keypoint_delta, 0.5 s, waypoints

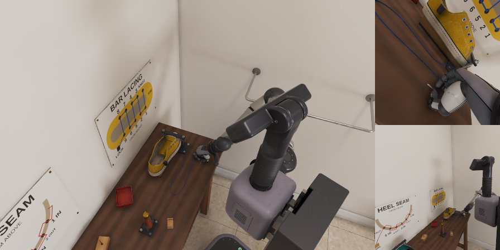R 71 1100 790, 0 100 0, -90 0 43, 4, tips 15 27 90, 15 52 91, 5 36 63, -8 34 56. Base. Camera 1098, 0 73 69, 100 0 0

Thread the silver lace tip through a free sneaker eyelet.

R500501500497500501505500497t500505500i501495500m500501499r500500500 B500500500
